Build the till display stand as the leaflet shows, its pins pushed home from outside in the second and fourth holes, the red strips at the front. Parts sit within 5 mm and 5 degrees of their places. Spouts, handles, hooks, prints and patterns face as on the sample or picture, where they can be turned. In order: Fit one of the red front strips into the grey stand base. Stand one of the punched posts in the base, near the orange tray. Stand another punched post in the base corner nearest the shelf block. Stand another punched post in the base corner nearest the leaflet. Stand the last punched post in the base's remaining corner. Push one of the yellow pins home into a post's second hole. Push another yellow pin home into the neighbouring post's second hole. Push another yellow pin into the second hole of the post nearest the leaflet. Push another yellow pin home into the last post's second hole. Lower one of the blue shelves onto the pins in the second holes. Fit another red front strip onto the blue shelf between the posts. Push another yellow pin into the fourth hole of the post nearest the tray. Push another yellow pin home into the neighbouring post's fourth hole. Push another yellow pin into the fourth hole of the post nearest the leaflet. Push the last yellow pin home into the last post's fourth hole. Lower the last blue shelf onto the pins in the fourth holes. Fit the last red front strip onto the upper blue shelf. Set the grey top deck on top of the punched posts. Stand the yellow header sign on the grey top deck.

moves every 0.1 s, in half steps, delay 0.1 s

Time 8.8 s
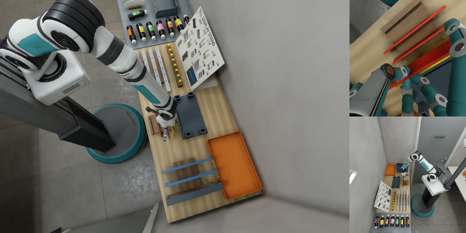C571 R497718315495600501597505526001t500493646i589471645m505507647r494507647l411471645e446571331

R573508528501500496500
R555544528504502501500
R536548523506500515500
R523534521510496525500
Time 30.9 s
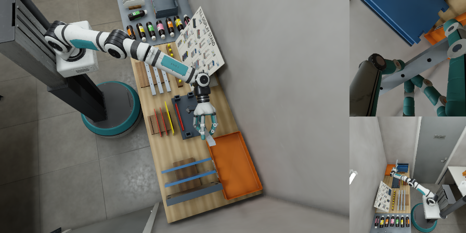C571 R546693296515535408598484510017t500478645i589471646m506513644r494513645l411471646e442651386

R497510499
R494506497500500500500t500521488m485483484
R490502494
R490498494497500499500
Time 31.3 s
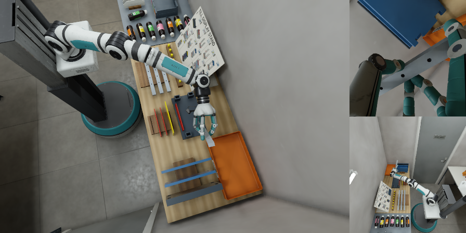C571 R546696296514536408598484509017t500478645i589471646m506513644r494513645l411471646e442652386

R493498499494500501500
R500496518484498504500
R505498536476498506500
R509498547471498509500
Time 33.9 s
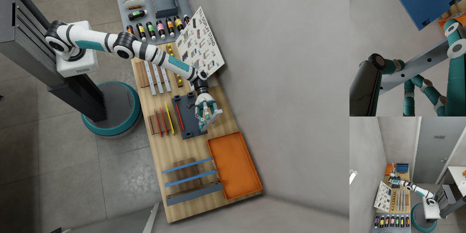C571 R550698311516500401599500516017t500478645i589471646m506512644r495512644l411471646e447662395

R499524503
R499522503t500516491m491486490r511486488
R496516502t500506498m497495497r504495497
R496506502t500499500m500501500r499500500
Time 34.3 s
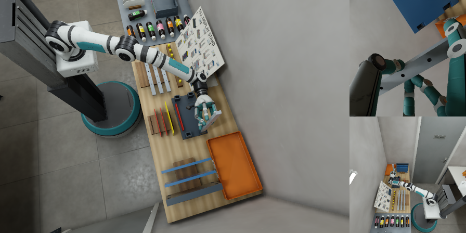C571 R551703312516499401599500516017t500478645i589471646m506512644r495512644l411471646e447668395

Rr500501500
Rt500500499m500501499r500501499
Rt500500499m500501499
Rt500498500m501502500r499502500
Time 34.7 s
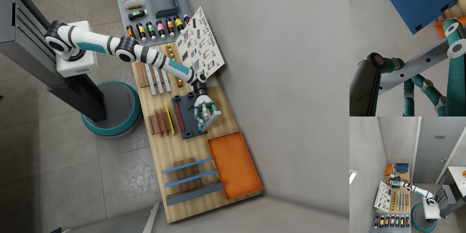C571 R551704312516499401599500516022t500476646i589471646m507514644r493514645l411471646e447669395

Rt500494500i508497496m505506501r495506501l492498496
Rt500493501i513496492m507507502r493507502l487496492
Rt500496501i516495489m507506502r493506502l484495489
R496496502t500500501i513496491r495504501l485495489
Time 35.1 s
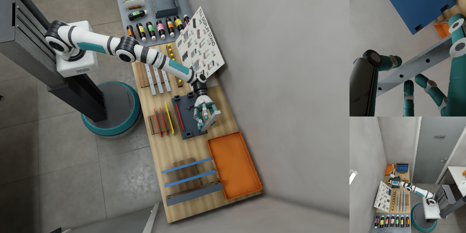C571 R551704312516499401599500516036t500470646i597468641m512520646r488520646l402468641e447669395

R496496509t500502500i512496491
R492498520t500502500m502501500l493498495
R491498534t500502500i505498496l496499497
R489496547505500502500m500499500r500499500l497499498
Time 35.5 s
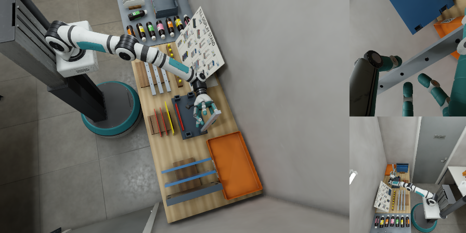C571 R550704314516499401599500516040t500471647i611464631m516522646r484523647l389464631e447667396

R478496561520500508500t500502499r501498499
R467494574535500511500t500505498i498501501m497496498r503495498l501500501
R458496591549502515500t500501500i500501500m500499500r500499500l499500499
R450502602557502517500t500503499i499501501m498498499r501498499l501500500
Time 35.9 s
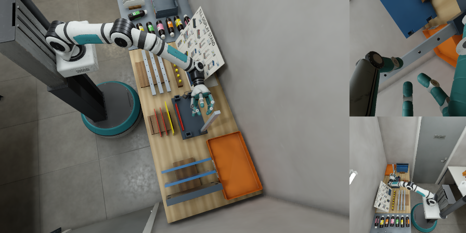C571 R545705329516518403599503517034t500475645i611464631m515520646r486520645l388464630e446650401

R441504606559502516500t500499501i502499499m501502501r499502501l499500499
R435506603556502516500t500499501l497499497
R426512596553500515500l496499496
R420520588553500515500
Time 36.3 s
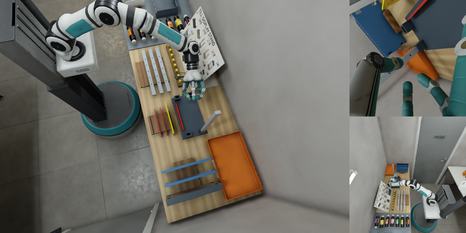C571 R532707351511556418598508519036t500474646i612463630m515521646r485521646l390464631e437626409

R414526582550500512500l497499497
R413530578544498510500l498499498
R412532577541498510500
R412532577541498510500l497499497
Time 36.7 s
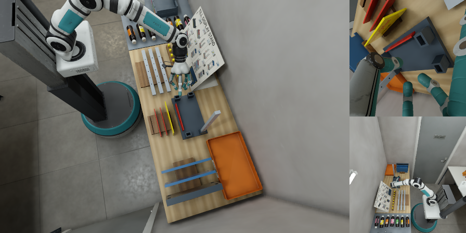C571 R513714370507581441597509523037t500474647i611464631m515522646r485521646l390464631e425611411

R412532577538498507500
R411532575537500505500
R409532576535500506500
R411532575534500504500
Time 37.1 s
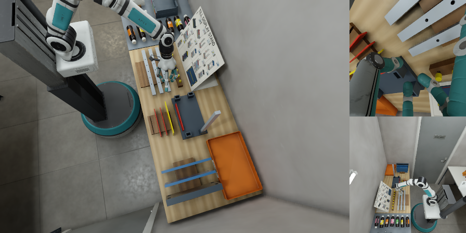C571 R494722387503594465596507526037t500474647i611464631m515522646r485521646l389464631e414601412

R411534575531500504500
R411534575529500503500
R414536573529500503500
R420538567526502502500
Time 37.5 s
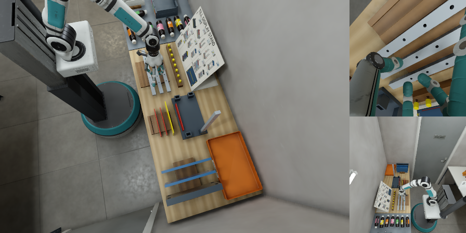C571 R475729404501599486596503527037t500474647i611464631m515522646r485521646l389464631e404595414

R438536554521502500500
R457530539515500499500
R476516519509500500500
R491504505
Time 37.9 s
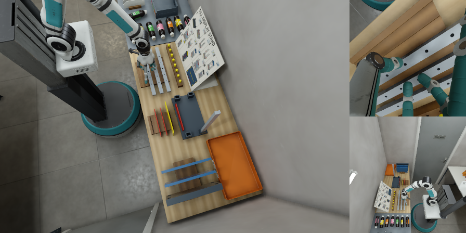C571 R462737416501600499596499526037t500474647i611464631m515522646r485521646l389464631e401593415

hold
hold
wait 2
R501500497
hold
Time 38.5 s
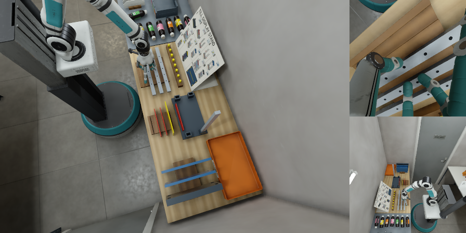C571 R462737416500600500596500526037t500474647i611464631m515522646r485521646l389464631e401593415

R499500498
hold
hold
R499506498
R499514498
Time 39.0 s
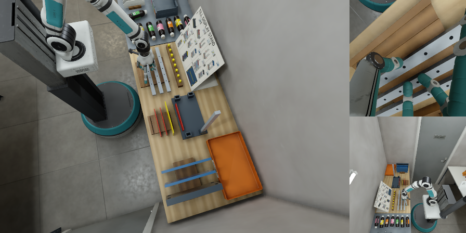C571 R463737415500600500596500526037t500474647i611464631m515522646r485521646l389464631e402593415

R499524498
R497528499
R496528497
R497522499
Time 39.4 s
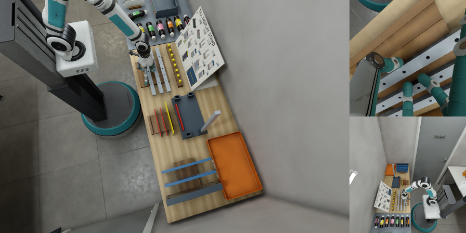C571 R463742415500600500596500526037t500474647i611464631m515522646r485521646l389464631e405595415

R499512498
Rt500501500m500499500r500499500l498500498
Rt500504500m498497500r502496500
hold
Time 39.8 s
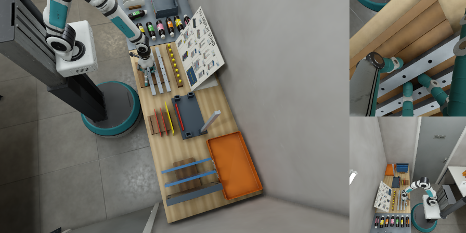C571 R463744415500600500596500526036t500474646i611464631m515521646r485521646l389464631e407596415

Rt500504500m498497500r502497500l498499498
Rt500504500m498497500r503497500
Rt500504500m498497500r503497500
Rt500504500m498497500r503497500
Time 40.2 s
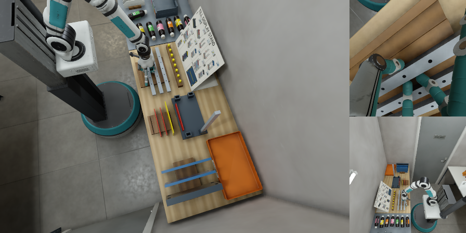C571 R463744415500600500596500526029t500478646i611464631m513518646r487518646l389464631e407596415

Rt500499500m497497500r500501500
Rt500504498m498497498r502496498
Rt500515492i499501501m493490493r508489493l501500501
R497506499t500525485i496501504m488483488r513482488l504501503
Rt500526483i494502505m487481486r513480486l507502506
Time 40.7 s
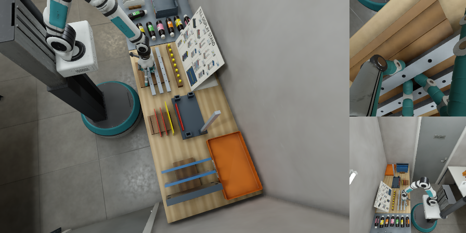C571 R463745415500600500596500527023t500480646i611464631m511516645r489516646l389464631e407596415

Ri493502505m489481487l506502505
Rt500524484i494502505m491481488r509480487l506502505
Ri494502504m492481488l505502504
Ri494502504r508480487
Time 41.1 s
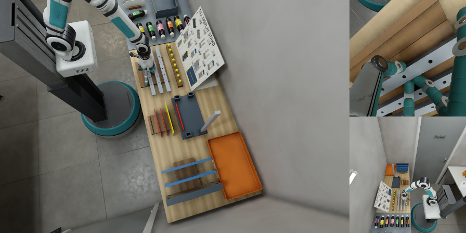C571 R462745415500600500596500526020t500482645i603466637m508515645r492515645l396466637e407596415

hold
Ri495502503m493480488r508479487l502500501
R500502500
R500496500
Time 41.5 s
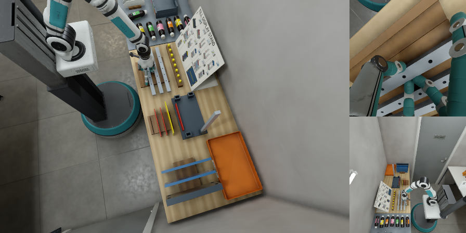C571 R462745415500600500596500527020t500482645i596469642m508515645r492515645l400468640e407596415

R500484500i497501501m494480488r507479487l502501501
R499464498l503501502
R497448499i497501501r506479487l504502502
R497454499i497501502m494480488
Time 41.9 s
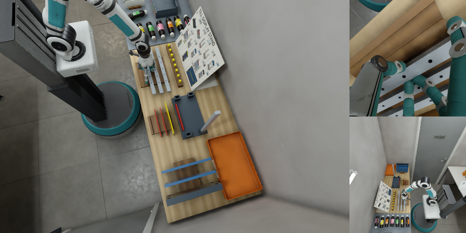C571 R463740415500600500596500527019t500481645i592470644m509515645r492515645l403468641e404595415

R497470499
R499486498m495479488r506478487l504501502
R499494498
Rr505478487l504501502
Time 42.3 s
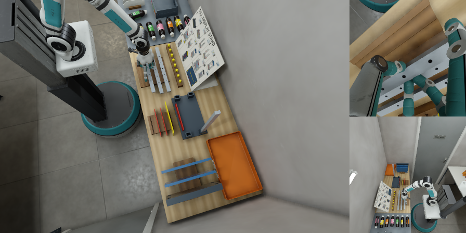C571 R463735415500600500596500526019t500481645i590471645m509515645r491515645l407470643e399592415

hold
R500496496
R511490478496500497500i501500499m496480488r505478487l502501501
R524482456490502498500
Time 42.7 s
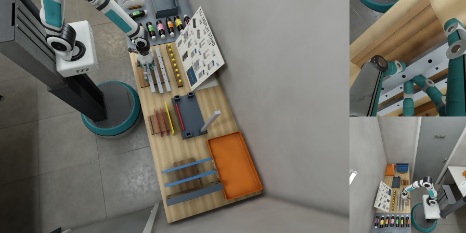C571 R464734414501600499596499526019t500481645i590471645m509515644r491515645l410471645e399592414

R536474431485504497500i500500499m497480489r504478488
R543468416480504497500
R549464408478504496500
R549464406477504494500
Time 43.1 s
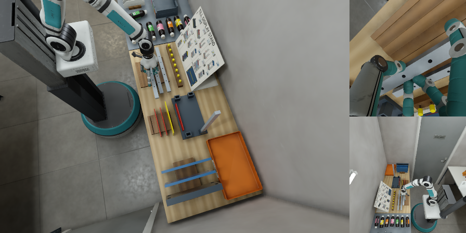C571 R472729399502599488597501524019t500481645i589471645m509514644r491514645l411471645e400592412

R549466406477504494500t500525483i500500501m498480489r503478487
R548464407475506495500
R548462407474506494500
R546460408474504494500
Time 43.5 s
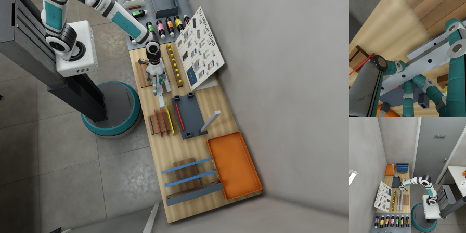C571 R484720376506595469598501520019t500481645i590471645m509514644r491514645l411471645e404595408

R546458408476504493500t500526483m499480490r502479488
R547456409475504491500
R544456408473504492500
R542454409473504492500
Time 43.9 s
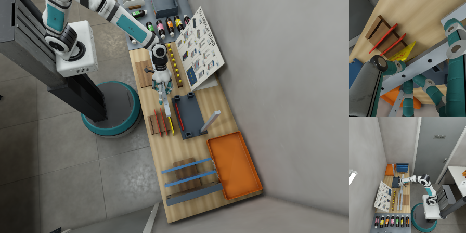C571 R494711355509587452599499517019t500480645i589471646m509514644r491514645l411471645e407597404

R542454409475502491500
R542452409475502491500i500500499m500480490r501478489
R540454409474502489500
R541458408473502487500
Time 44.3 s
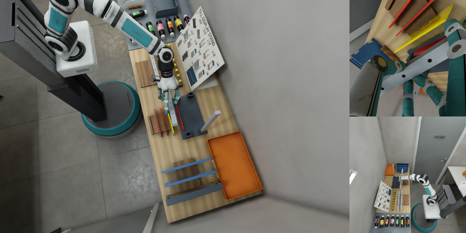C571 R503703337513578439599496515019t500480645i589471645m510514644r491514645l411471645e410600401

R541464406470502486500
R541468403469502485500
R543470402469502485500t500526482m501480490r500478488
R544474404469502485500
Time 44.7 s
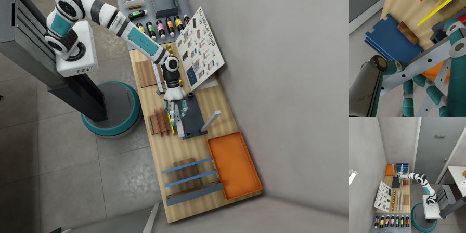C571 R512695316518562424598489515019t500480646i589471645m510514644r491514645l411471645e416605395

R544482404468500483500
R541490408468500483500t500527482m501481491r499478489
R535500425475500486500
R526506447479500491500
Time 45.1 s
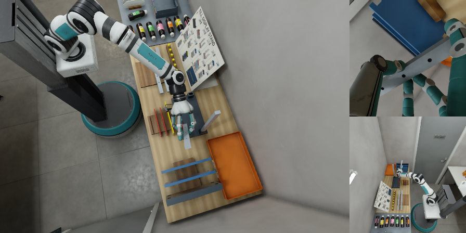C571 R522692295523542412597482517019t500480646i589471645m510514644r491514645l411471645e424616387

R513506473
hold
Rm502481491r498478489
hold
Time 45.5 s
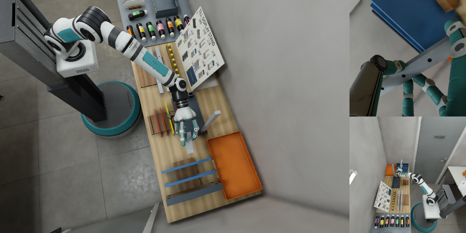C571 R524693290524535409596481518019t500480646i589471645m510514644r491514645l411471645e427622384

R498498501499500498500
hold
hold
R497498504t500527481m503481491r497478489
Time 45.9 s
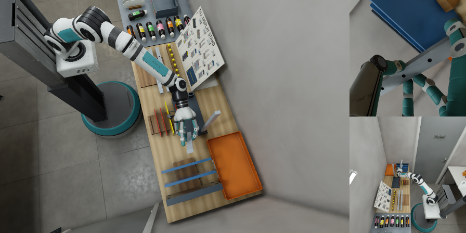C571 R524693290524534409596480518019t500480646i589471645m510513644r491514645l411471645e428622384

R497500504498502501500
R497502504498504501500
R497506504499504498500
R497508504499502498500
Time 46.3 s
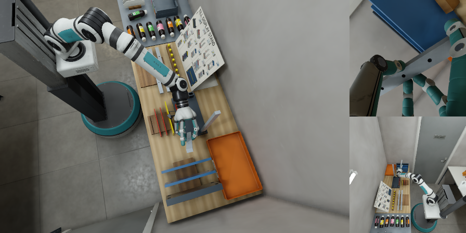C571 R524694290522534409597481516020t500480646i589471645m510513644r491514645l411471645e428623384

R495508498m504481492r496478490
R492504493
R491500491498500501500
R492498498496500502500
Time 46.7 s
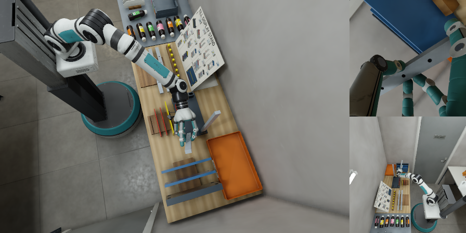C571 R524696289522533408597480516020t500480646i589471645m510514645r491514645l411471645e429624384

R496498509490500503500
R503498528480498504500
R508498541472498508500
R509498547468498508500
